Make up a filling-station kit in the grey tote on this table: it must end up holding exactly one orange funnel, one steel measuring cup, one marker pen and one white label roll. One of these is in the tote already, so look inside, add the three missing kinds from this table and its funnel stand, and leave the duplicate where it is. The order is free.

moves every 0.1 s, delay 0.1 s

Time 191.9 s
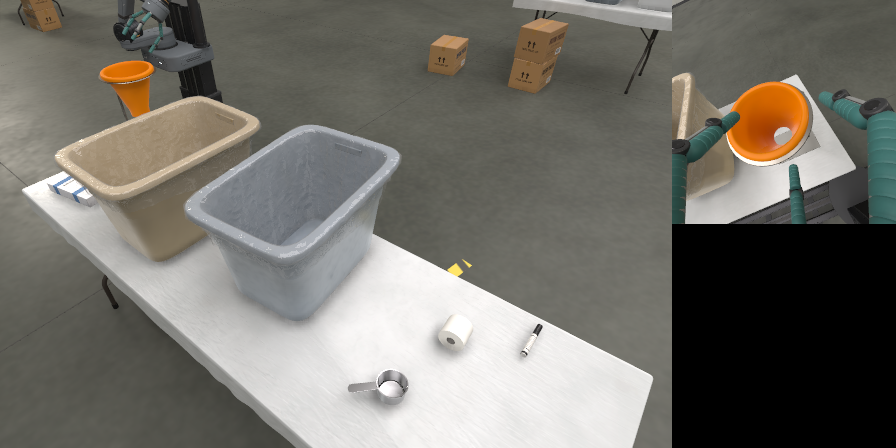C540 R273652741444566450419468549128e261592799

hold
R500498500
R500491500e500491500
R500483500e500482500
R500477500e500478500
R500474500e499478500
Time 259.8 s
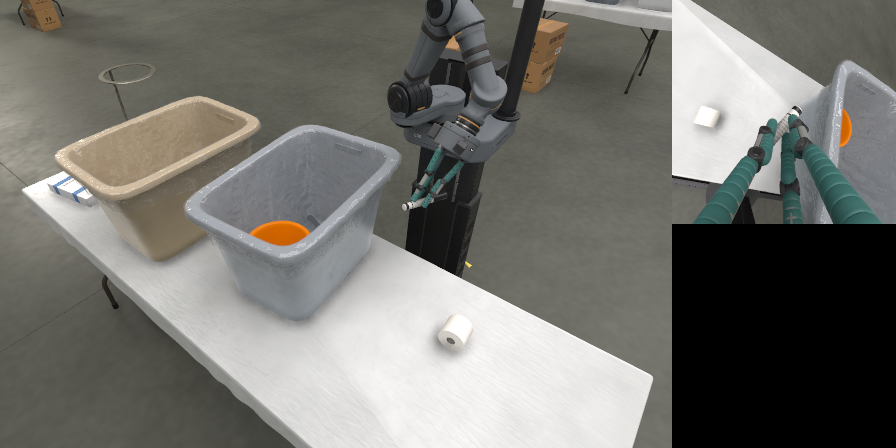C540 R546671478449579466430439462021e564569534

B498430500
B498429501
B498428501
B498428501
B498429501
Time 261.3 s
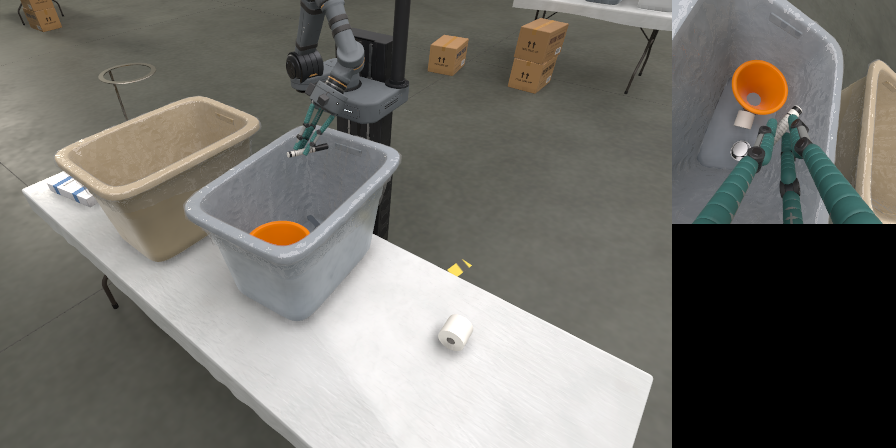C540 R467671543449579466431439462021e483569600

B500476500
B500483500
B499490500
hold
hold
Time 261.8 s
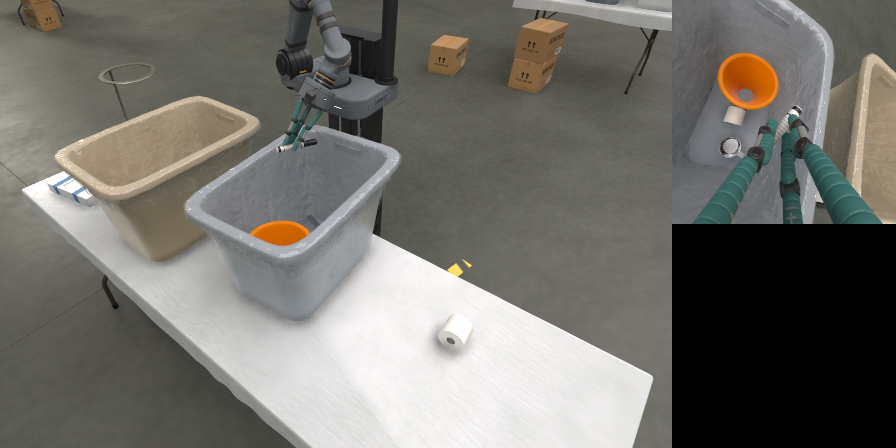C540 R459671549449579466431439462021e474569607

hold
hold
hold
hold
hold
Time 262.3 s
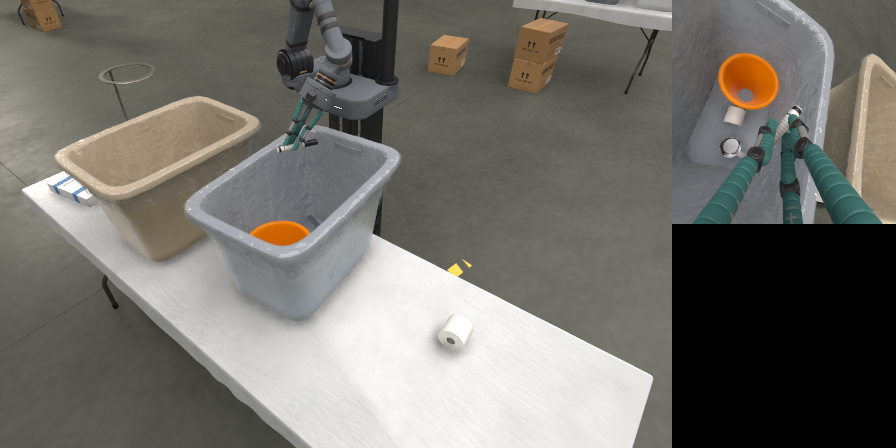C540 R460671549449579466431439462021e474569607

hold
hold
hold
R497513500
R493528499501499499500
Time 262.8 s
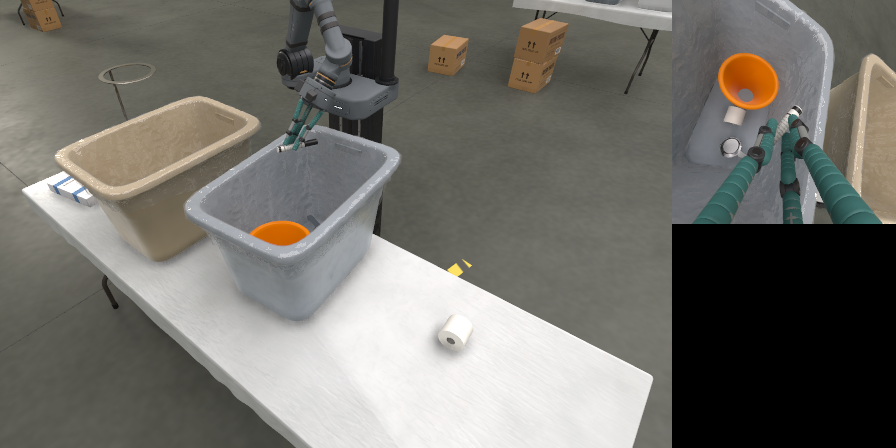C540 R460671549449579466431439462021e474569607

R490540497
R488548497502498498500
R488552499503498498500
R488553499
R488553499502498498500
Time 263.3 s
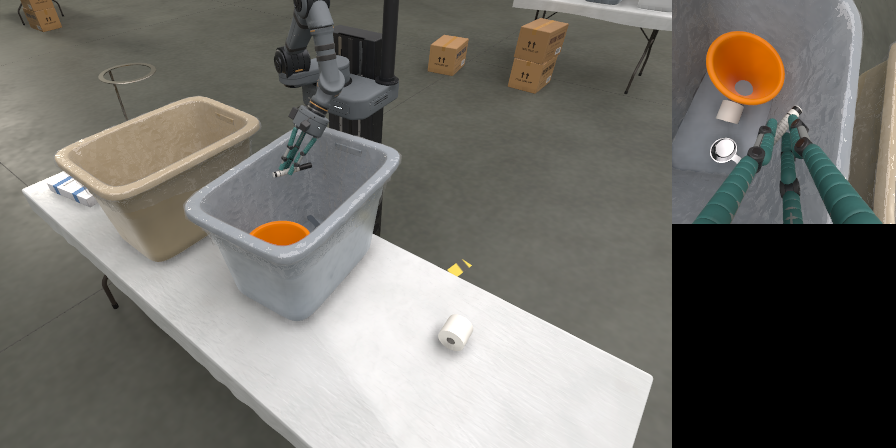C540 R453696548451581468431441458021e479580593

R489552499502498497500
R490552499502498497500
R492553499501498498500
R494553498
R496553499500499499500
